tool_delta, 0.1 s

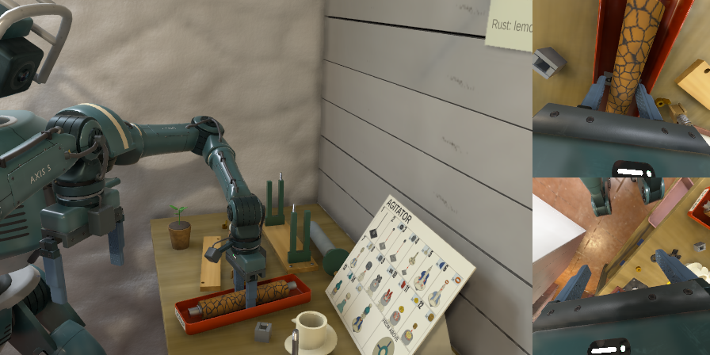R -258 400 691, 0 100 0, 42 0 91, 110. L -42 646 1024, -1 100 -1, -45 0 89, 50. Base. Camera 675, 0 33 94, 100 -1 0

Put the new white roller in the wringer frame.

R500500500 L500500464500499497500 B500500500
